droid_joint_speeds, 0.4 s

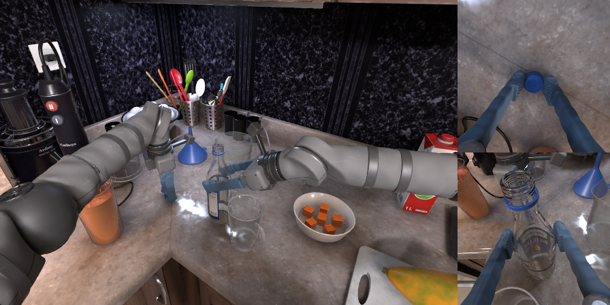R joints 87 56 -93 115 -124 33 -164, 610 -102 135, 58 63 -51, 74 -67 0, 62. L joints 84 -4 -79 29 -137 105 106, 718 34 20, 7 -2 -100, -95 -30 -6, 30. Camera 107 -19 538, 82 -18 -54, -22 -98 0

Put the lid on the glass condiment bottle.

[0.00, 0.00, 0.00, 0.00, 0.00, 0.00, 0.00, 0.57, 0.07, 0.01, -0.01, 0.04, 0.01, 0.08, -0.01, 1.00]
